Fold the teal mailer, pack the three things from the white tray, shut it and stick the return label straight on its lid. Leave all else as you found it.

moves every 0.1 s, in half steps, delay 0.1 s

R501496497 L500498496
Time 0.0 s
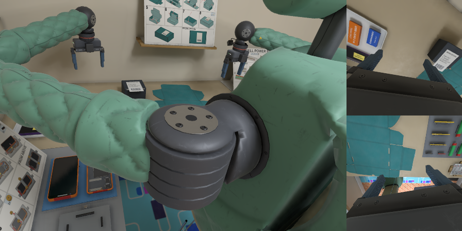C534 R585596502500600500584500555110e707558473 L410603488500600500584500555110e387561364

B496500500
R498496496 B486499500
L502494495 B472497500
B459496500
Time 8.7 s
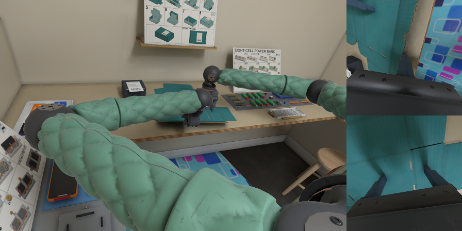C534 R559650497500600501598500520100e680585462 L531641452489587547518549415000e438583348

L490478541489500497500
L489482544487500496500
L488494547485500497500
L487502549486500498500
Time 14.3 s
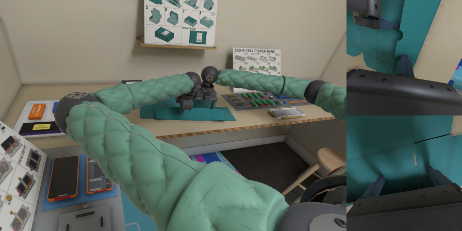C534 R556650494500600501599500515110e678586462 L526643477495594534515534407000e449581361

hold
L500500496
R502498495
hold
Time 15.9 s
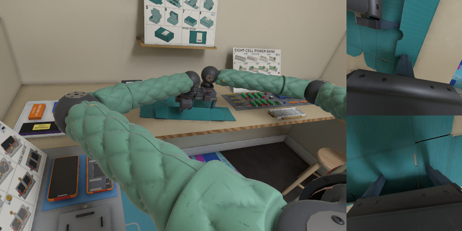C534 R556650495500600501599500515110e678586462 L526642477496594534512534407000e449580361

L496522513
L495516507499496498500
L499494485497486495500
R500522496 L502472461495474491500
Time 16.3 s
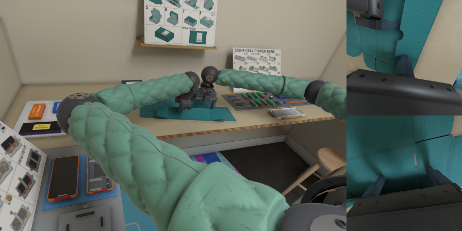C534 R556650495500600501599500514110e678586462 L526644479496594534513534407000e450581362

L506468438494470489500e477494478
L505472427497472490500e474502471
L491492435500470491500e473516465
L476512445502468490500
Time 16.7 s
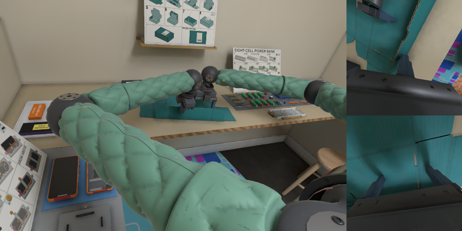C534 R556650495500600500599500514110e678586462 L526638468496595530533530410000e445580357

L463522454501466488500
L456524464501464488500
L449524475501464488500
L443524482502464487500
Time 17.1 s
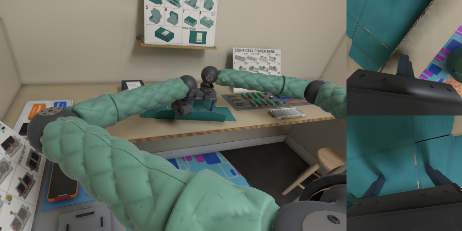C534 R556650495500600500599500514110e678586462 L520642458496595530556527422000e438586347

L443524487501466488500
L443522491502466490500e486520469
L448512509502470490500
L453502531502470490500
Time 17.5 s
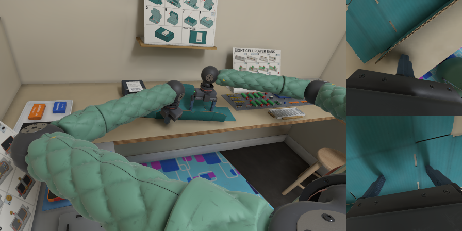C534 R556650495500600500599500514110e678586462 L508648456496595530576522439000e434591338

L467498553497470490500
L481498567493470490500
L500498570486470491500
L517498563482470491500
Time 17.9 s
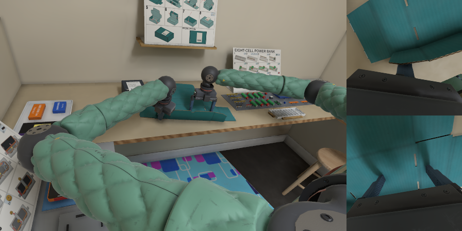C534 R556650495500600501599500514110e678586462 L501648464497596528588516455000e437593343

L541496553480472492500e569496586
L555496541478470493500
L561496522478470493500
L559496505479470495500
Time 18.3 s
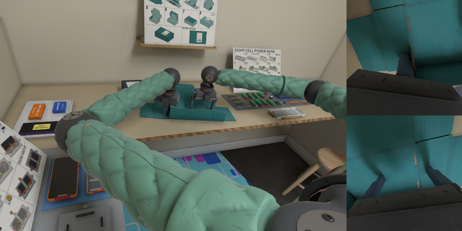C534 R556650495500600500599500514110e678586462 L508649478499599512597504478000e451593359

L554496492485470497500
L547498482493470499500
L533498476497470499500
L524498476500472500500
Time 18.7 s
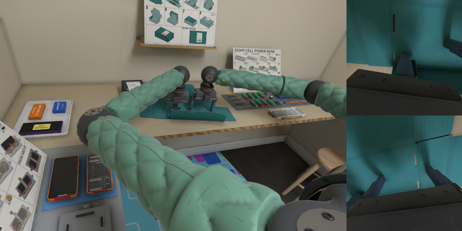C534 R556650495500600500599500514110e678586462 L519648477500600500600500500000e459594366

L514498484500482500500
L502498495e505498506
L474496516
L448496530
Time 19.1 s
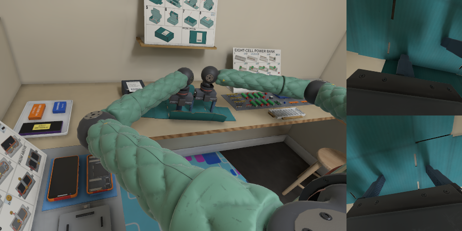C534 R556650495500600501599500514110e678586462 L523648475500600500599500513000e459596365

L428498517
L422498502
L427496507
L443494525
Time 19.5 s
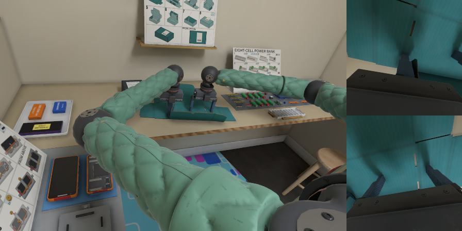C534 R556650495500600500599500514110e678586462 L509648479500600500599500513000e456594363

L445494547e524480528
L444494561
L448494570
L455498578
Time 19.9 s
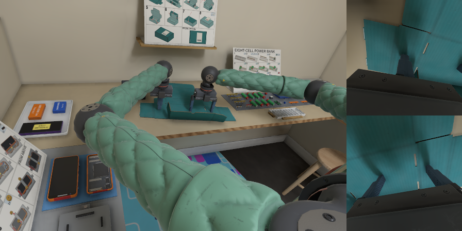C534 R556650495500600500599500514110e678586462 L497647488501600500599499513000e458590367

L463498580
L467498580
L473500566
L480498549
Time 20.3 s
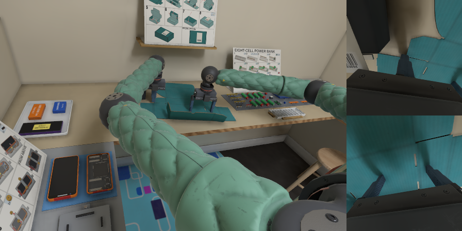C534 R556650495500600500599500514110e678586462 L488648505501600499599499513000e473586379

L488496524
L496496509
hold
hold
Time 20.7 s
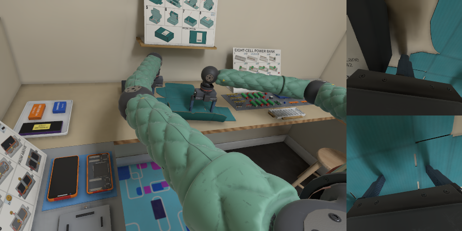C534 R556650495500600500599500514110e678586462 L485648512501600500599499513000e482583385

hold
L502498504
L503498505500502500500
L503504489
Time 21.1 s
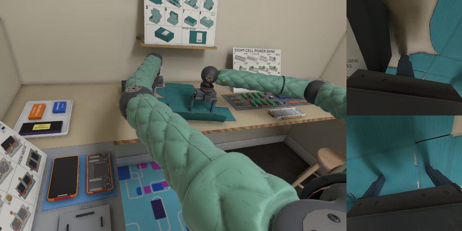C534 R556650495500600501599500514110e678586462 L485648513500600500599500513000e484583386

L502512470e484516486
L501514472e490514489
L504508487e513506504
L508504498
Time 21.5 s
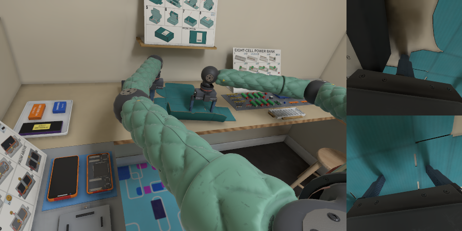C534 R556650495500600500599500514110e678586462 L486650510500600500599500512000e479585383

L511504499
L513504500
L513502500
L512498498
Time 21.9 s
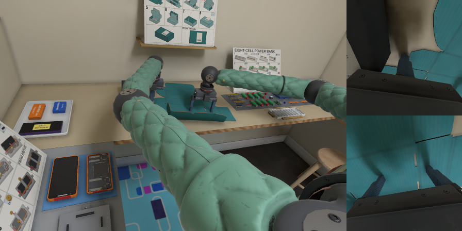C534 R556650495500600501599500514110e678586462 L486650510500600500599500513000e479585383

L508492498
L508486498501502493500
L508480498502502487500
L510478497502500478500
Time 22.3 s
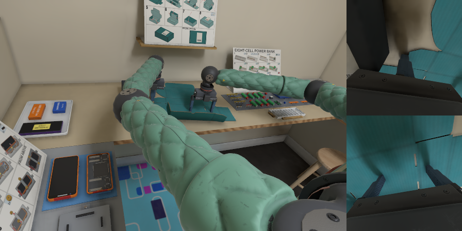C534 R556650495500600500599500514110e678586462 L487650510501600500599499512000e479585383

L511476499504500473500
L515474499505500470500
L520470499503500471500
L527466500502500478500
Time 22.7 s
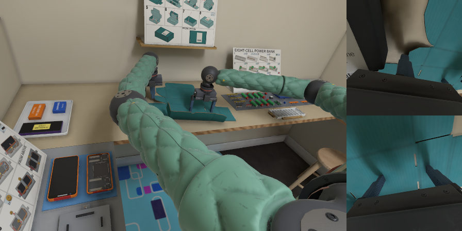C534 R556650495500600500599500514110e678586462 L488646510515599502598485512000e477586381

L537468501
L547474503501502493500
L556480504501502493500
L561496504501500493500
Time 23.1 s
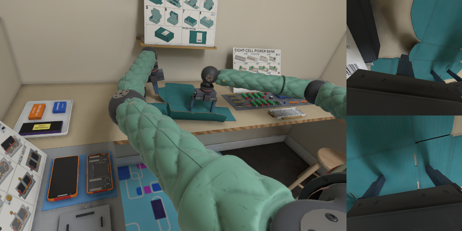C534 R556650495500600501599500514110e678586462 L494637511527596503595473512000e477585382

L558500503502500495500e533504519
L556502504501500493500e536502517
L556508503503500492500
L551520503501500493500
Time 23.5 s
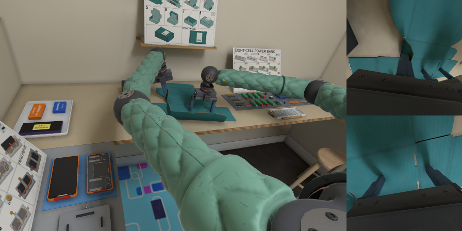C534 R556650495500600500599500514110e678586462 L506638512531595504594469511000e480586383

L539526502
L532530501
L524530499
L515526499
